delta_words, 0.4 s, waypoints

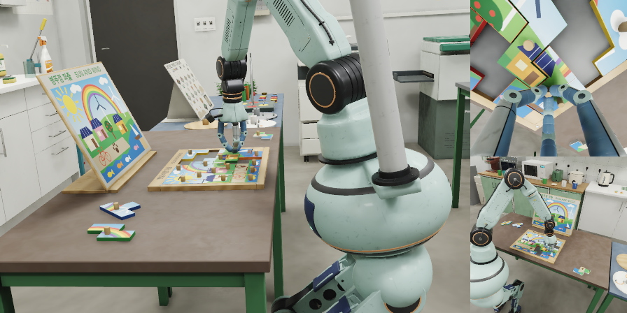R -25 371 1511, -3 100 9, -19 -9 98, 6, tips 0 -11 146, 10 5 146, -10 5 146. Base. Camera 402, -1 26 97, 100 6 0

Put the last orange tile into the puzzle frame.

R right 2 down 5 away 1 tipaway 1 close 6t500515492i482489488m519489487 B500500500
